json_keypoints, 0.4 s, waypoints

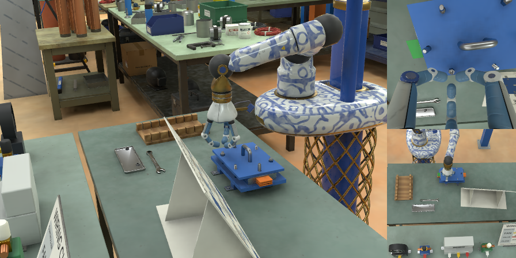R 460 248 93, 1 0 -100, 61 79 1, 18, tips 0 -17 133, 15 8 133, -15 8 133. Base. Camera 969 1516 703, -29 -88 -37, -94 33 -5
{"arm": {"points": [458.6, 247.9, 213.2, 448.2, 233.0, 93.1, 471.5, 263.1, 93.4], "thumb": [0.0, -17.1, 132.7], "index": [14.8, 8.3, 133.0], "middle": [-14.8, 8.5, 132.9]}, "base": [0.0, 0.0, 0.000]}

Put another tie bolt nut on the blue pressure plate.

{"arm": {"points": [506.1, 214.4, 223.4, 502.4, 196.3, 103.2, 512.3, 233.7, 103.5], "thumb": [0.0, -18.0, 132.7], "index": [15.4, 7.6, 132.9], "middle": [-15.0, 8.4, 132.9]}, "base": [0.0, -0.3, 0.000]}
